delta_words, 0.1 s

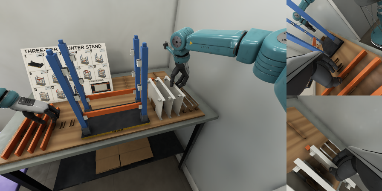R 149 325 497, -43 90 -12, 86 44 25, 0, tips 18 43 120, 23 58 123, 5 59 121. L -413 400 337, -4 99 14, -96 0 -27, 26, tips 15 -26 125, 21 -67 126, 4 -67 125. Base. Head -16 38. Camera 1279, 0 61 79, 100 0 0

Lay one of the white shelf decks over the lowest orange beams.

R up 7 tipaway 0 close 1t503520489i498489495m500490495 L right 0 close 1t500500500i500500500m500501500
